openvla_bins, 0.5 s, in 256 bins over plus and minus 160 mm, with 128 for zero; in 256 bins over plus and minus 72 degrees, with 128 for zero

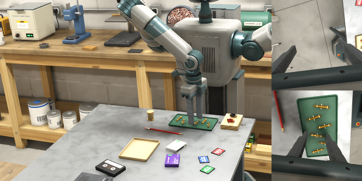R 251 119 1903, 9 92 38, 63 -34 69, 53. L 564 -9 1581, 9 92 37, -87 -11 49, 128. Camera 868, -9 -92 -37

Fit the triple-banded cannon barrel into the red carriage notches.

128 133 130 128 128 128 105 128 128 128 128 128 128 255
